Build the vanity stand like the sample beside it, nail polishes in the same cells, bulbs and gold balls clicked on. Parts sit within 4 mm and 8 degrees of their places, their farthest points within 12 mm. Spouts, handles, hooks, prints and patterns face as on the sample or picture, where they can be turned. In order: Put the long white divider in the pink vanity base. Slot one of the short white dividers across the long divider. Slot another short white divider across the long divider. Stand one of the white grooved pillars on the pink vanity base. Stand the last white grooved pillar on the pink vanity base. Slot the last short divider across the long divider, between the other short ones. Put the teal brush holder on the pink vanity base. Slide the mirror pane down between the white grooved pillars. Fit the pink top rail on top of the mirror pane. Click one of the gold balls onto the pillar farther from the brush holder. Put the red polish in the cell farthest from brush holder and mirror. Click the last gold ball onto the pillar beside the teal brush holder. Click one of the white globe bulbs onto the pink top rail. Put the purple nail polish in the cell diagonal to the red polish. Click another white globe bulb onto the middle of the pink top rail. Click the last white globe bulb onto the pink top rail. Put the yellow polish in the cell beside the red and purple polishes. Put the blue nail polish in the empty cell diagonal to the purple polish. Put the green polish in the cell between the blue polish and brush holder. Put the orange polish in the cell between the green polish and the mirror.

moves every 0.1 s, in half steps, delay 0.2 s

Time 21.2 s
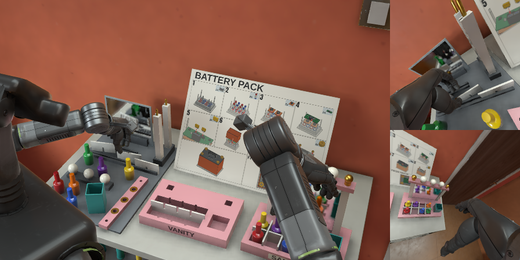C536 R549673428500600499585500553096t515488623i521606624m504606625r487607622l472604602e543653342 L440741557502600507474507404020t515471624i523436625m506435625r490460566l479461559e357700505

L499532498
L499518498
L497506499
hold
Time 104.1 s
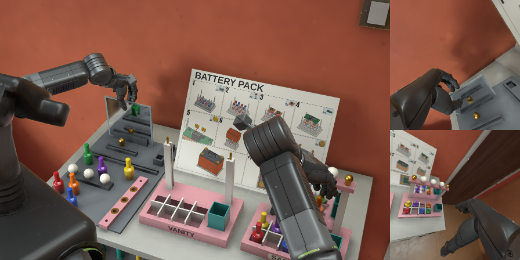C536 R549673428500600499585500553096t515488623i521606624m504606625r487607622l472604602e543653342 L443719585503600507460508409024t515473624i524434626m506434625r490460566l478461560e365673516

L499498498
Lt500495500i500505500m500504500
Lm500505500
Lt500495500i500506500m500505500
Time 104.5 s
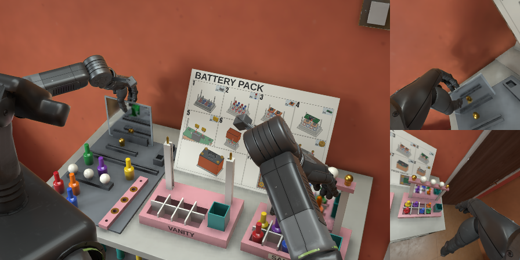C536 R549673428500600499585500553096t515488623i521606624m504606625r487607622l472604602e543652342 L443720585503600507460508409024t515473624i524434626m506434625r490460566l478461560e365673516

Lt500496500i500506500m500505500
Lt500496500i500506500m500505500
Lt500496500i500506500m500505500
Lt500496500i500506500m500505500
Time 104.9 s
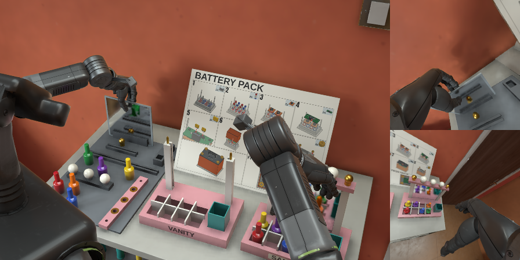C536 R549673428500600499585500553096t515488623i521606624m504606625r487607622l472604602e543653342 L443720585503600507460508409010t515467624i524442626m506441625r490460566l478461560e365673516

Lt499496500i500505500m500505500
Lt499496500m500505500
Lt500496499i499504499m500501499r500500499l501500499
Lt501491496i498506497m500503497r500500497l501500498
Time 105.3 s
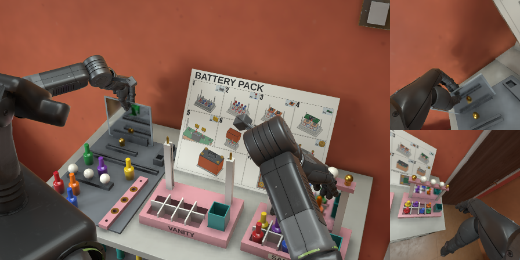C536 R549673428500600499585500553096t515488623i521606624m504606625r487607622l472604602e543653342 L443720585503600507460508409001t515463625i524447626m506447626r490460566l478461560e365673516

L497498499t502485494i498508496m500505496l501500497
L497490499r500500497
L499470498i498508497m499505498r500500497l501500497
L501450497r500500497
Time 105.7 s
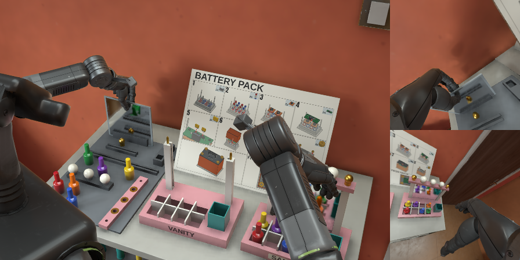C536 R549673428500600499585500553096t515488623i521606624m504606625r487607622l472604602e543653342 L443720585503600507460508409000t515462624i524448626m506447625r490460564l479461558e365673516

L501436496r500500497l500500498
L506428487r500500497l500500498
L523420468
L540420447r500499497l500499498e517472505
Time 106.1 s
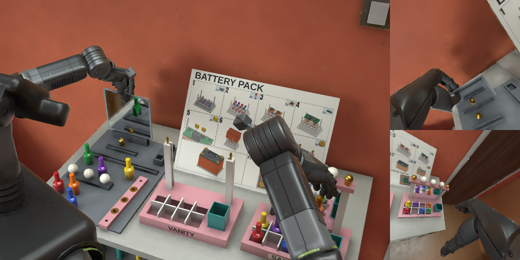C536 R549673428500600499585500553096t515488623i521606624m504606625r487607622l472604602e543653342 L443712585503600507460508409000t515462624i524448626m506447625r490460561l479461555e365670516

L555426429503500501500e524468506
L562438418
L567446410500498500500r500499499l500499499
L569452409500498500500
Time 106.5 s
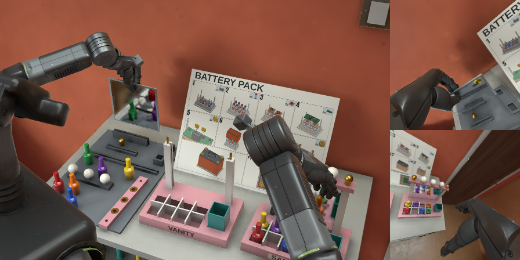C536 R549673428500600499585500553096t515488623i521606624m504606625r487607622l472604602e543652342 L450697576503600508460509409000t515462624i524448626m506447625r490459557l479460552e367665517

L569454409
L569458409r499499499l500499499
L571456408e566474500
L569458409500498500500e575472496
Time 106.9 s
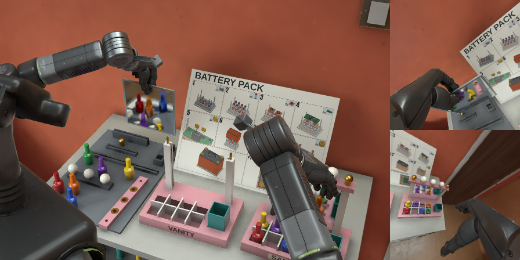C536 R549673428500600499585500553096t515488623i521606624m504606625r487607622l472604602e543653342 L465687556503600509461509408000t515462624i524448626m506447625r490458557l478459551e376662518

L567456410e576468492
L567454410
L565448410501500502500
L564448413
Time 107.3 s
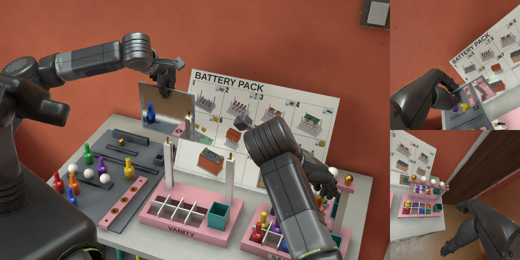C536 R549673428500600499585500553096t515488623i521606624m504606625r487607622l472604602e543652342 L480679537503600509462509408000t515462624i524448626m506447625r490458556l478458551e391656518

L563442415
L561440421502498499500
L553446428e567448463
Re502500499 L539466443e543448467
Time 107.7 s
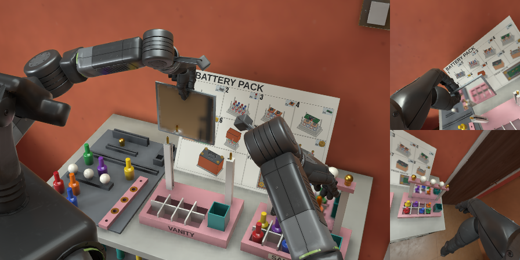C536 R549673428500600499585500553096t515488623i521606624m504606625r487607622l472604602e543652342 L493668520502600509462509408000t515462624i524448626m506447625r490458556l478458551e408650513

L520494467e523470481
L506514487
L499514498
hold
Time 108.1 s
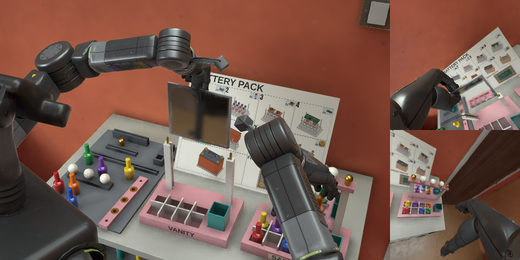C536 R549673427500600499585500553096t515488623i521606624m504606625r487607622l472604602e543652342 L501664510502599510463510408000t515462624i524448626m506447625r490458556l478458551e418641507

hold
hold
hold
hold
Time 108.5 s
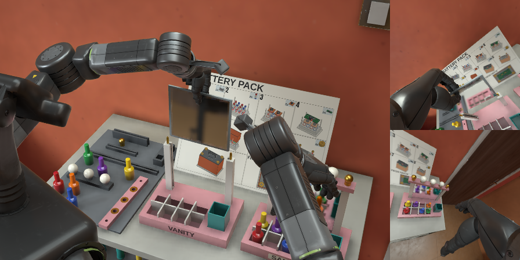C536 R549673428500600499585500553096t515488623i521606624m504606625r487607622l472604602e543652342 L501665510502599510463510408000t515462624i524448626m506447625r490458556l478458551e418642507

L494496502
hold
L494496502
hold
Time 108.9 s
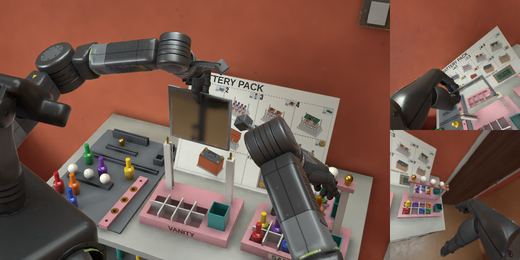C536 R549673428500600499585500553096t515488623i521606624m504606625r487607622l472604602e543652342 L501665510502599510463510408000t515462624i524448626m506447625r490458556l478458551e418642507

hold
hold
L498498501500498500500
L498500501
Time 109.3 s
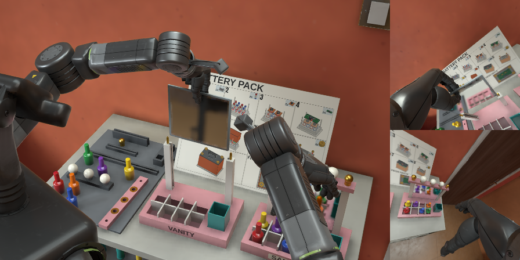C536 R549673428500600499585500553096t515488623i521606624m504606625r487607622l472604602e543652342 L501665510502599510463510408000t515462624i524448626m506447625r490458556l478458551e418642507

L498502501501496502500
L496502501501494502500e504488494
L498502501501494502500e502482493
L496500501501496502500e502486495
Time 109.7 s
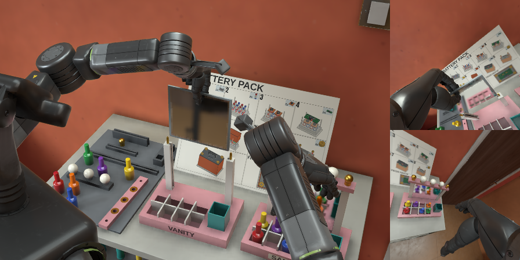C536 R549673428500600499585500553096t515488623i521606624m504606625r487607622l472604602e543652342 L501666511501599510465510407000t515462624i524448626m506447625r490458556l478458551e419642507

L496504501e501494497
L496504501
L496512499
L497508499
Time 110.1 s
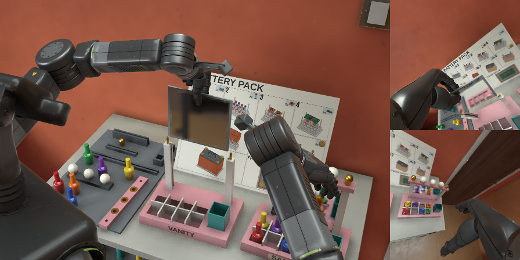C536 R549673428500600500585500553096t515488623i521606624m504606625r487607622l472604602e543652342 L501667511500599511467510406000t515462624i524448626m506447625r490458556l478458551e419639506

L497510499
L496510499
L496510501
L496510501
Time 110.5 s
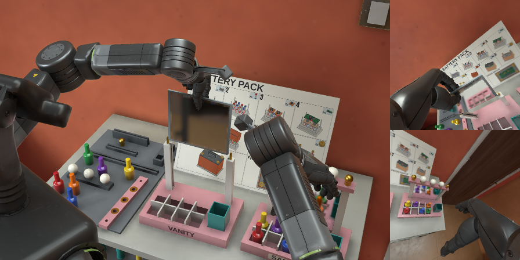C536 R549673428500600499585500553096t515488623i521606624m504606625r487607622l472604602e543653342 L501669511499599511467510406000t515462624i524448626m506447625r490458556l478458551e419640506

L497508499
L497506499
hold
L497500499
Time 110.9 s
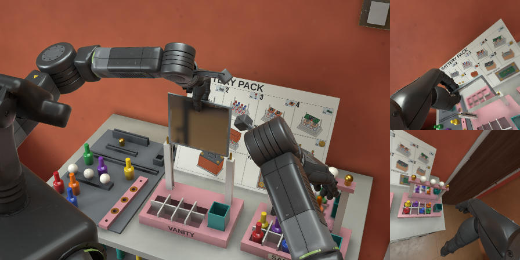C536 R549673428500600499585500553096t515488623i521606624m504606625r487607622l472604602e543653342 L501671511499599511467510406000t515462624i524448626m506447625r490458556l478458551e419642507

hold
hold
hold
hold
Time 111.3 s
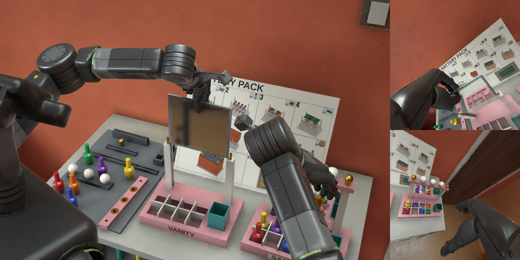C536 R549673428500600499585500553096t515488623i521606624m504606625r487607622l472604602e543653342 L501672511499599511467510406000t515462624i524448626m506447625r490458556l478458551e419642507

hold
L496498501
Lt503486495i498509496r500499500
hold
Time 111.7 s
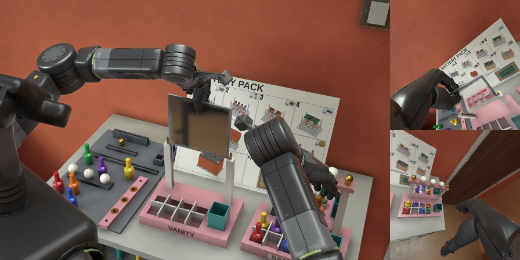C536 R549673428500600499585500553096t515488623i521606624m504606625r487607622l472604602e543653342 L501672511499599511467510406000t515462624i524448626m506447625r490458556l478458551e419642507

hold
L497498499
L497500499
hold
L496500499
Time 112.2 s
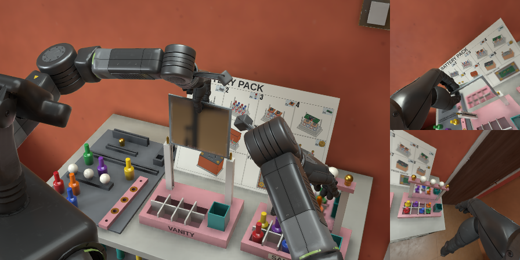C536 R549673428500600499585500553096t515488623i521606624m504606625r487607622l472604602e543653342 L501672511499599511467510406000t515462624i524449625m506447625r490457556l478458551e419642507

L496500499
L496502501
hold
L496504501
L496504499
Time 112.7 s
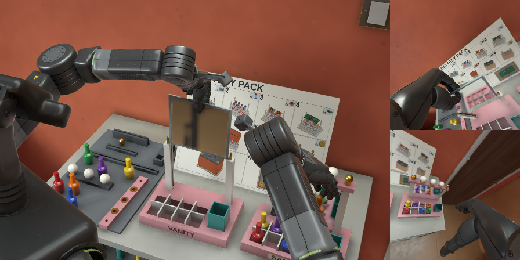C536 R549673428500600500585500553096t515488623i521606624m504606625r487607622l472604602e543653342 L501673511500599511467510406000t515462624i524449625m506447625r490457556l478458551e419643507

L496496499
hold
hold
hold
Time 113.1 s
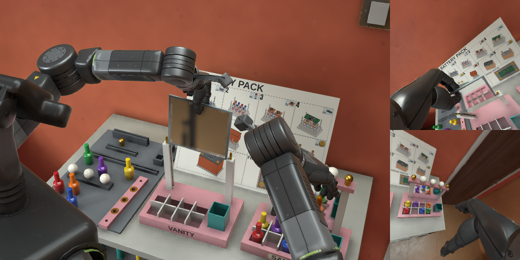C536 R549673428500600499585500553096t515488623i521606624m504606625r487607622l472604602e543653342 L501673511499599511467510406000t516462624i524449625m506447625r490457556l478458551e419643507

hold
hold
hold
hold
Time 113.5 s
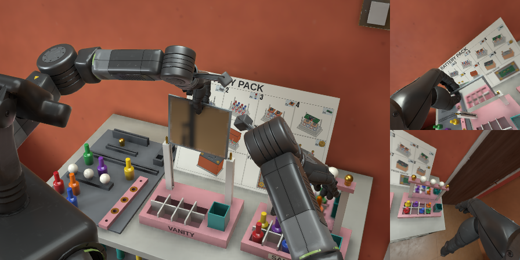C536 R549673428500600499585500553096t515488623i521606624m504606625r487607622l472604602e543653342 L501673511499599511467510406000t515462624i524449625m506447625r490457556l478458551e419643507

L498494501
hold
L496492499
L496492499
hold
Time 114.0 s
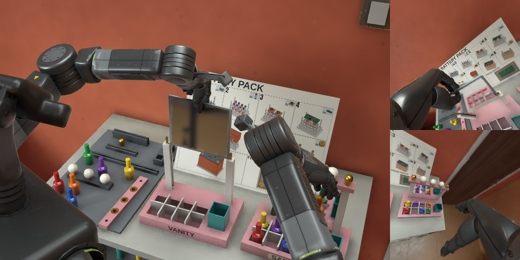C536 R549673428500600499585500553096t515488623i521606624m504606625r487607622l472604602e543653342 L501673511499599511467510406000t515462624i524449625m506447625r490457556l478458551e419643507

hold
hold
hold
L496496499
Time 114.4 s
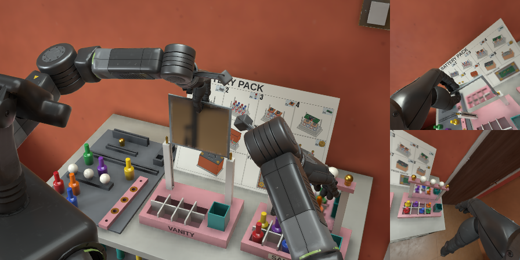C536 R549673428500600499585500553096t515488623i521606624m504606625r487607622l472604602e543653342 L501672511499599511467510406000t515462624i524449625m506447625r490457556l478458551e419642507

hold
L493498498500498500500
L491498499
L492498501500498500500
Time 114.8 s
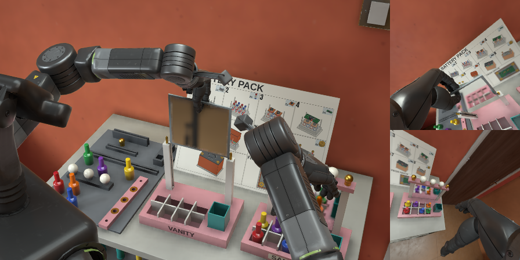C536 R549673428500600499585500553096t515488623i521606624m504606625r487607622l472604602e543653342 L501672511499599511467510406000t515462624i524449625m506447625r490457556l478458551e419642507

L494498500
L496500499
hold
L498500501
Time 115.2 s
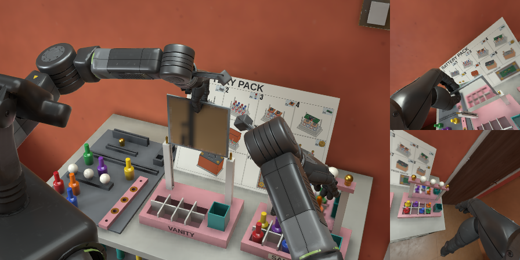C536 R549673428500600499585500553096t515488623i521606624m504606625r487607622l472604602e543653342 L500672511499599511468510406000t515462624i524449625m506447625r490457556l478458551e418642507

L498500501
L496502499
L496502499
hold
